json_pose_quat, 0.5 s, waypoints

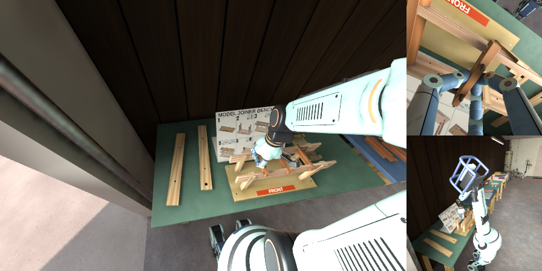R 266 -81 200, 1 -3 -100, 1 100 -3, 5, tips 0 -15 146, 5 6 145, -5 6 144. Base. Head -10 52. Camera 47 197 710, 61 -11 -79, -17 -99 0
{"arm": {"position": [0.266, -0.081, 0.200], "rotation": [0.005, 0.007, 1.000, -0.014], "gripper": 0.005, "thumb": [0.000, -0.015, 0.146], "index": [0.005, 0.006, 0.145], "middle": [-0.005, 0.006, 0.144]}, "base": [0.000, 0.000, 0.000], "head": [-0.173, 0.906]}

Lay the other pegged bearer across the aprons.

{"arm": {"position": [0.267, -0.081, 0.181], "gripper": 0.027, "thumb": [0.000, 0.013, 0.128], "index": [-0.023, -0.014, 0.118], "middle": [0.022, -0.013, 0.118]}}
